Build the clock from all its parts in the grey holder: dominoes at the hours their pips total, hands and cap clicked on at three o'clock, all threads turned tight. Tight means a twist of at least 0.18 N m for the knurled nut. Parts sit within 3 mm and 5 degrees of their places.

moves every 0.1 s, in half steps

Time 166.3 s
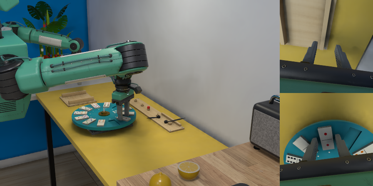C519 R484659625501600500448501415042e494569540 L415654734500600500454500589042e323583744

R506466467501474499500
R514472436500452500500
R522482410501436501500
R523490398501430501500
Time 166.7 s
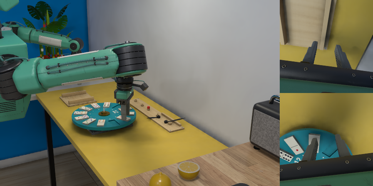C519 R488654611501600501483501402042e494567526 L415653734500600500454500589042e323583744

R525496393500428500500e484502398
R523498395499426499500
R523498395499424499500
R525500393500426500500
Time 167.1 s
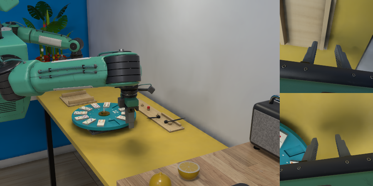C519 R493654588500600501536501407042e489569503 L415654734500600500454500589042e323584744

R525500393500426500500
R525498393499426499500e457514409
R523498395499426499500e452510412
R523498395500426500500
